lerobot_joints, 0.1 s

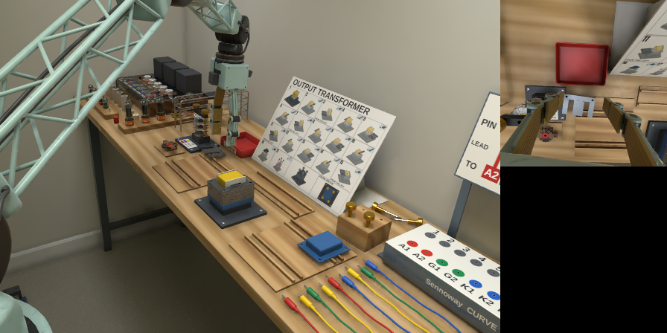R joints -39 63 53 2 68 44, 812 649 75, -8 -2 -100, -10 -100 3, 102. Torso joints 149. Camera 104 -513 639, 52 73 -45, 83 -56 5
{"j1.pos": -39.0, "j2.pos": 63.1, "j3.pos": 53.4, "j4.pos": 2.2, "j5.pos": 67.7, "j6.pos": 43.6, "grip.pos": 58, "t1.pos": 149.2}

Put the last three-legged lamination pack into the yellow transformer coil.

{"j1.pos": -39.1, "j2.pos": 63.2, "j3.pos": 53.9, "j4.pos": 2.8, "j5.pos": 65.8, "j6.pos": 43.6, "grip.pos": 58, "t1.pos": 149.4}
